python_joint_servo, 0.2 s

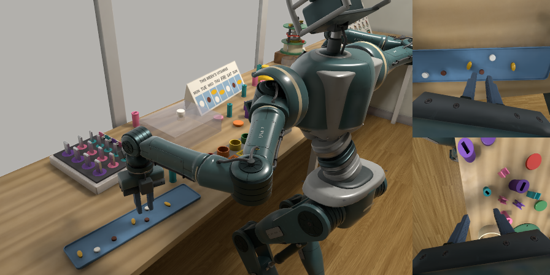R joints 86 97 -76 125 -84 98 -81, 301 -415 152, 0 0 -100, 94 34 0, 54. L joints 103 131 -103 112 -99 90 -27, 150 585 56, 1 0 -100, -17 -98 0, 21. Torso joints 314. Base. Camera -516 896 685, 68 -54 -50, -62 -79 0
right.servo_j([1.497, 1.695, -1.319, 2.185, -1.458, 1.715, -1.420])
right.gripper.move(0.054)
left.servo_j([1.792, 2.279, -1.789, 1.962, -1.720, 1.575, -0.476])
left.gripper.move(0.021)
torso.move(0.314)
base.move(0.000, 0.000, 0.000)

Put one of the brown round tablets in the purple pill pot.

left.servo_j([1.788, 2.280, -1.842, 1.956, -1.739, 1.523, -0.475])
